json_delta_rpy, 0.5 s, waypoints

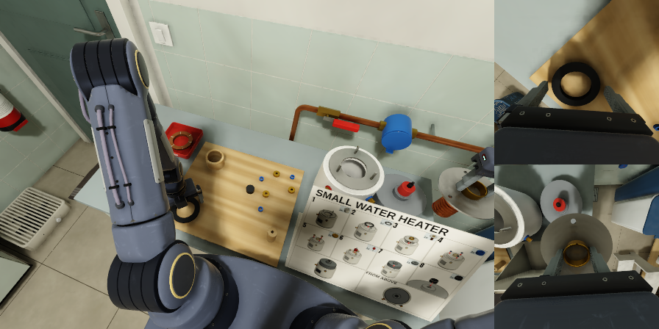R 500 -403 285, 0 0 -100, 6 -100 0, 50. L 300 347 39, 0 0 -100, 71 -70 0, 110. Base. Head 20 56. Camera 41 24 811, 53 19 -83, 34 -94 0

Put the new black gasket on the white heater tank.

{"right": {"position": {"x": -0.2, "y": 0.0, "z": 2.1}, "grip": 0.33}, "left": {"position": {"x": -1.3, "y": 0.4, "z": -12.6}, "grip": 0.77}, "base": {"forward": 0.0, "left": 0.1, "turn_left": 0.0}, "head": {"pan": -0.2, "tilt": -0.1}}
